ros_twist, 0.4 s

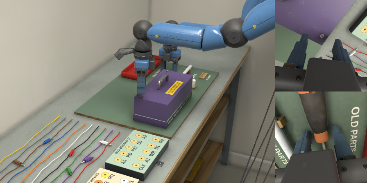R 461 -429 28, 0 -1 -100, 87 -49 0, 44. L 634 -18 158, 0 0 -100, 16 99 0, 50. Base. Camera 788 1435 873, -9 -89 -45, -100 8 2

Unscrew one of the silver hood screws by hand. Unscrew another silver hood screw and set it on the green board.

right_twist: {linear: {x: 0.002, y: -0.001, z: 0.038}, angular: {x: 0.00, y: 0.00, z: 0.00}}
right_gripper: {position: 0.044}
left_twist: {linear: {x: 0.000, y: 0.000, z: 0.000}, angular: {x: 0.00, y: 0.00, z: 0.00}}
left_gripper: {position: 0.050}
cmd_vel: {linear: {x: 0.000, y: 0.000}, angular: {z: 0.000}}
